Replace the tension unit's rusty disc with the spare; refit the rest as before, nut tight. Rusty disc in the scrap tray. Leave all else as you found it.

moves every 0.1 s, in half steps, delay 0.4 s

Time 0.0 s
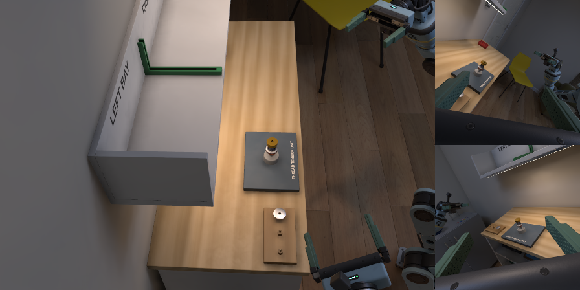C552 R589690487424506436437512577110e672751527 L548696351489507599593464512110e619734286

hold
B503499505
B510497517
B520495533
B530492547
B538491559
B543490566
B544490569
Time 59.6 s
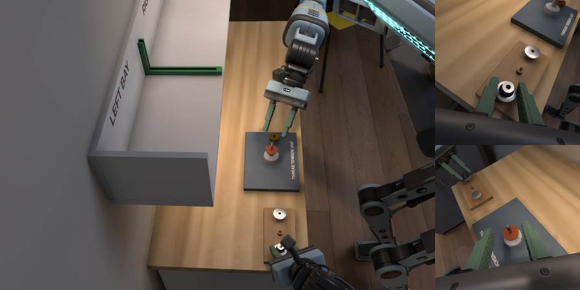C552 R525726436464562430411500546043e571695547 L525747364474562574594500533028e606725287

hold
L500498500
L500480500
R498504498 L501460504
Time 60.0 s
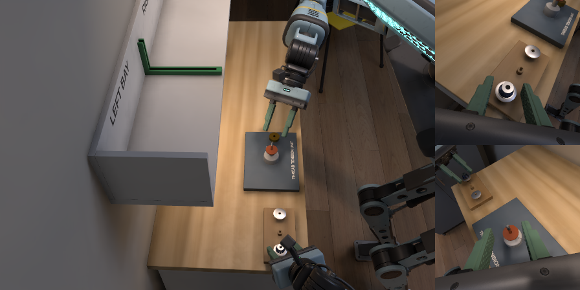C552 R525726436464562430411500546043e571695547 L525748364474562574594500533042e606725287

R494520489 L509454525
R490540479 L516464549
R491550477 L516484575
R492550480 L513500589
R496532489 L503508579
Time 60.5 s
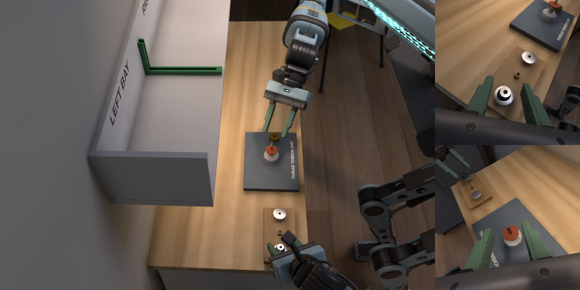C552 R525727435464562430411500546043e571695547 L525742365474562574594500533042e605724287

R499514496 L494508554
L494506527
L498502508
hold
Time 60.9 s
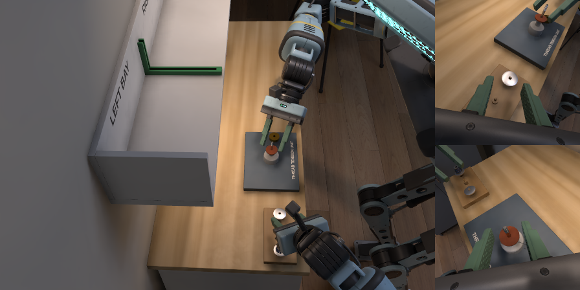C552 R523737431465562430411501546043e568701543 L528739381474562574594500533042e598727291

R500500500500500500480
hold
hold
hold
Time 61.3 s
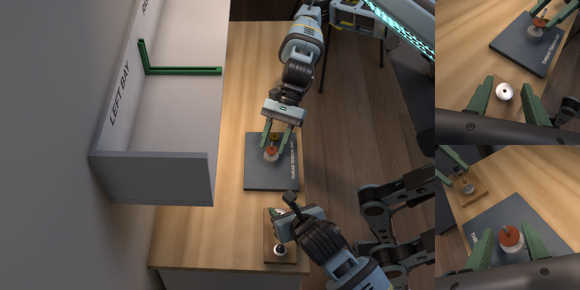C552 R523738431464562430411500546043e568703542 L527740386474562574594500533042e593731295

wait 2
L499514506
L495528513
L495534513
L496530509
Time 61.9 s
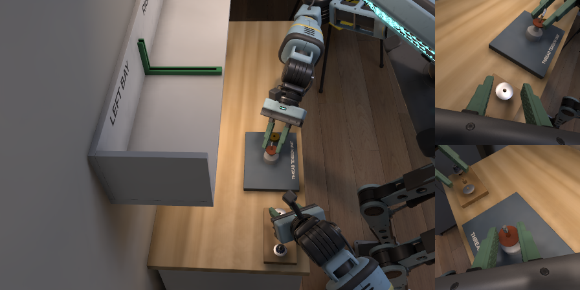C552 R523738431464562430411500546028e568703542 L527740386474562574594500533042e594731295

L499520504
L500510502
L500504500
hold
